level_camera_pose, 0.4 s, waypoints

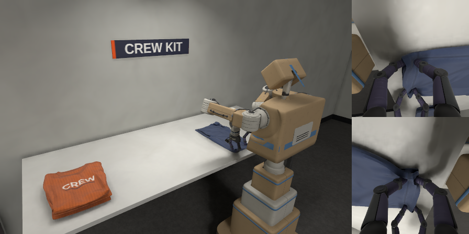R 543 815 1464, -23 97 -2, 53 11 -84, 17, tips 0 -15 147, 0 19 147. L 428 815 1389, 12 97 20, -56 -10 82, 18, tips 0 16 147, 0 -19 147. Base. Camera 1633, 0 37 93, 100 -1 0
R636704616477597498553511416017t500500500i500500500 L607704597512597520444490582018t500500500i500500500 B500500500

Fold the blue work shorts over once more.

R635704617477597498553511416001t500501500i500492499 L607704598511597520444490582000t500496500i500507500
